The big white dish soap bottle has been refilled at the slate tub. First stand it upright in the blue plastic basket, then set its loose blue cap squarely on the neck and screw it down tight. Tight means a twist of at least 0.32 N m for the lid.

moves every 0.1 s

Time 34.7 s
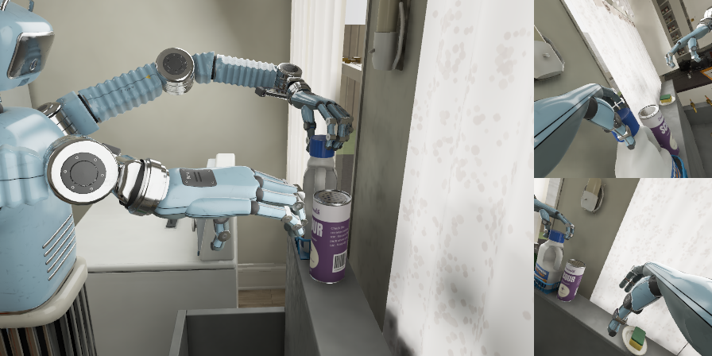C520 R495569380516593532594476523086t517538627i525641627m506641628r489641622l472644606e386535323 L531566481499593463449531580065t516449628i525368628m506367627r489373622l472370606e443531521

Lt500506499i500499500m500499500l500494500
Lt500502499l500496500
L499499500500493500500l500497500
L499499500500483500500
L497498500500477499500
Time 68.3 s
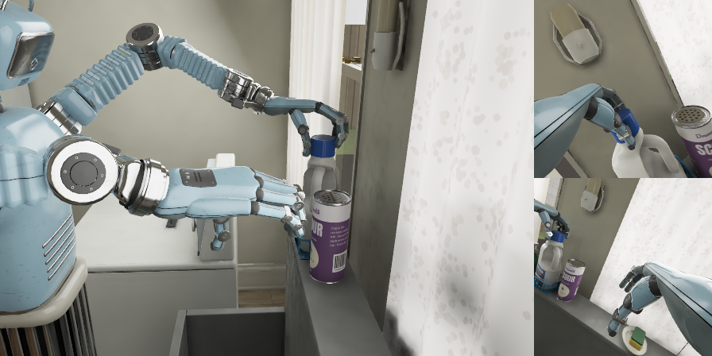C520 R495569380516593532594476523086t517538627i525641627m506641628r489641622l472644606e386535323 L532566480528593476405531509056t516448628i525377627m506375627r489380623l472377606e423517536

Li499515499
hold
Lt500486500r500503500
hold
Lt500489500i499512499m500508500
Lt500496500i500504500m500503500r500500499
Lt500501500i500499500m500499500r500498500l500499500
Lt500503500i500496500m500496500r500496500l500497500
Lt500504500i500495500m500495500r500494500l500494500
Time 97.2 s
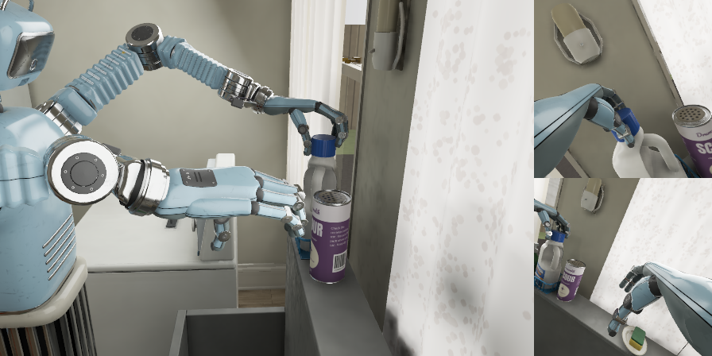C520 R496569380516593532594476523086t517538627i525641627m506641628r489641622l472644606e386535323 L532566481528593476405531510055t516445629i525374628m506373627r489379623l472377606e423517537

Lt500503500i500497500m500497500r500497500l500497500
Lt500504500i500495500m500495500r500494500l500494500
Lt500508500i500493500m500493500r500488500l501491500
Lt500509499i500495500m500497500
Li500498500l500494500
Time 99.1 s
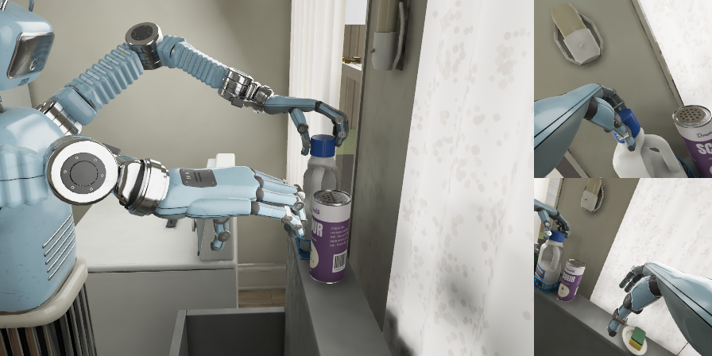C520 R495569380516593532594476523086t517538627i525641627m506641628r489641622l472644606e386535323 L532566481528593476405531510060t516450628i525374628m506373627r489377623l473375606e423516537

Lt500482500i499511500m500507500
Lt501484499i499513499m500509499r500502500l500501500
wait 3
Lt500489499i499511499m500508499
Lt500496500i500504500m500503500
Lt500501500i500499500m500499500r500499500l500499500
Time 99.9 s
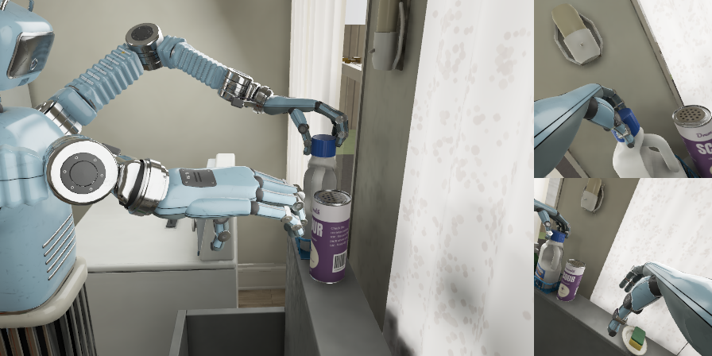C520 R495569380516593532594476523086t517538627i525641627m506641628r489641622l472644606e386535323 L532566481528593476405531509057t516446628i525373628m506372628r489379623l472376606e423517537

Lt500503500i500497500m500497500r500497500l500497500
L500500500t500504500i500495500m500495500r500494500l500494500
Lt500508500i500493500m500493500r500488500l500490500
Lt500509500i500496500m500497500l500491500
Lt500508500
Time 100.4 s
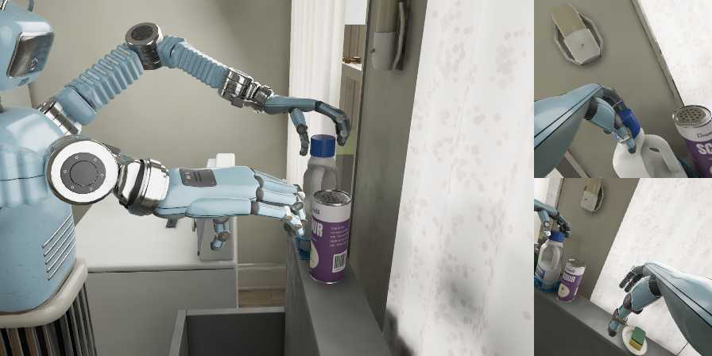C520 R495569380516593532594476523086t517538627i525641627m506641628r489641622l472644606e386535323 L532566481528593476405531510073t516456628i525366628m506366628r489367623l472365607e423517537

Lt500502500l500497499
L499500500t500499500
hold
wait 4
L499501500
hold
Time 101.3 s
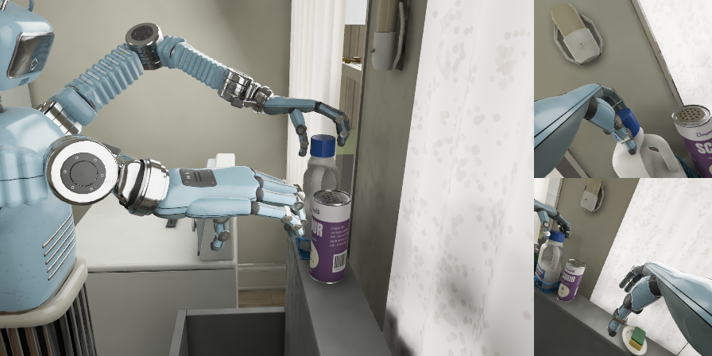C520 R495569380516593532594476523086t517538627i525641627m506641628r489641622l472644606e386535323 L532566481528593476405531510073t516456628i525366628m506366628r489366623l472363606e423517537

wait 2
Lt500497500i499504500m500505500r500505500l500506500
hold
Lt500496500i500504500m500505500r500505500l500506500
Lt500496500i500504500m500505500r500505500l500506500
Lt500496500i500504500m500505500r500505500l500506500
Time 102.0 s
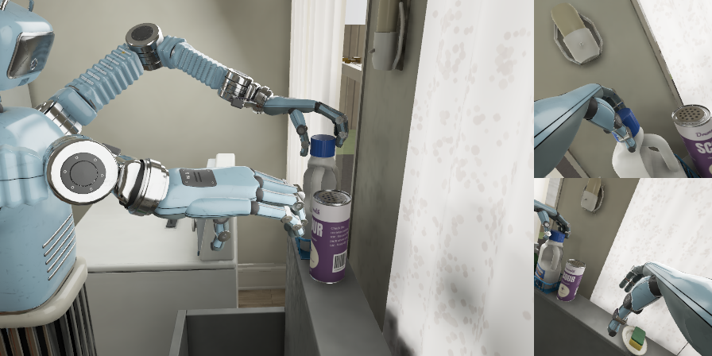C520 R495569380516593532594476523086t517538627i525641627m506641628r489641622l472644606e386535323 L532566481528593476405531510063t516452628i525371628m506372628r489373623l472371606e423517537

Lt500496500i500505500m500505500r500505500l500506500
Lt500502500i500505500m500499500r500505500l500506500
Lt500499500i500501500m500501500r500503500l500501500
Lt500492500i500504500m500503499
Lt500484500i499508500m500506499
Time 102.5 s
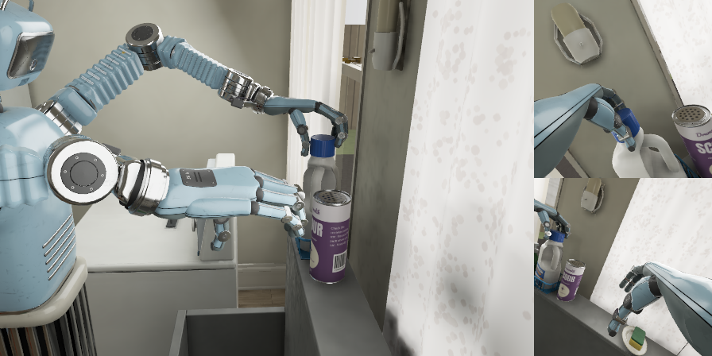C520 R495569380516593532594476523086t517538627i525641627m506641628r489641622l472644606e386535323 L532566481528593476405531510059t516450628i525375628m506374628r489379623l472377606e423517537

Lt501483499i499511499m500507499
Lt501484499i499513499m500509499r500501500l500501500
Lm500510499r500502500
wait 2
Lt500493500i499507500m500506500
Lt500499500i500501500m500501500r500499500
Lt500502500i500498500m500498500r500497500l500498500
Lt500504500i500496500m500496500r500495500l500495500
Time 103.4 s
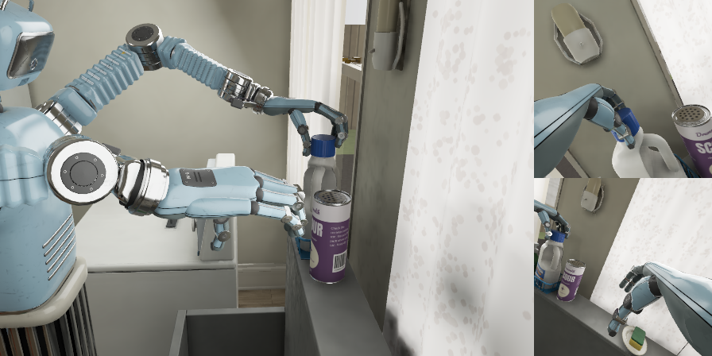C520 R495569380516593532594476523086t517538627i525641627m506641628r489641622l472644606e386535323 L532566481528593476405531510058t516447628i525373628m506372628r489379623l472377606e423517537

Lt500507500i500493500m500493500r500488500l501492500
L500500500t500508500i500493500m500494500r500489500l500488500
Li500496500m500497500
Lt500502500l500495500
Li500501500m500501500
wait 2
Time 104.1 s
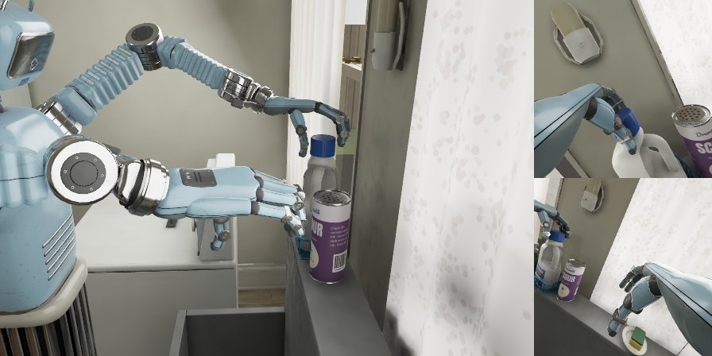C520 R495569380516593532594476523086t517538627i525641627m507641628r489641622l472644606e386535323 L532566481528593476405531510073t516456628i525367628m506366628r489366623l472363606e423517537

Lt500497500i500504500m500505500r500505500l500505500
hold
Li500504500m500505500r500505500l500505500
Lt500497500i500504500m500505500r500505500l500505500
Li500504500m500505500r500505500l500505500
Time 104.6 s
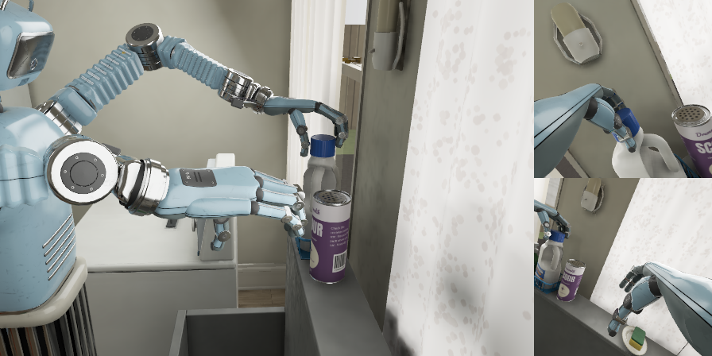C520 R495569380516593532594476523086t517538627i525641627m506641628r489641622l472644606e386535323 L532566481528593476405531510063t516452628i525372628m506373628r489374623l472371606e423517537

Lt500497500i500505500m500505500r500505500l500505500
Lt500502500i500505500m500499500r500505500l500505500
Li500500499r500505500l500505500
Lt500496500i500502500m500502499r500502500l500502500
Lt500488500i499507500m500505499
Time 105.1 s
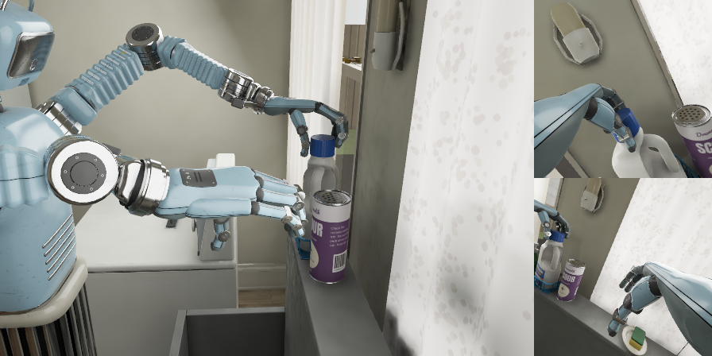C520 R496569380516593532594476523086t517538627i525641627m506641628r489641622l472644606e386535323 L532566481528593476405531510060t516451628i525375627m506374627r489380623l472378606e423517537

Lt501482500i499512500m500507499l500499500
hold
Lt501486499i499513499m500509499r500501500l500501500
Lm500510499
hold
Lt500487499r500501500
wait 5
L499499501
hold
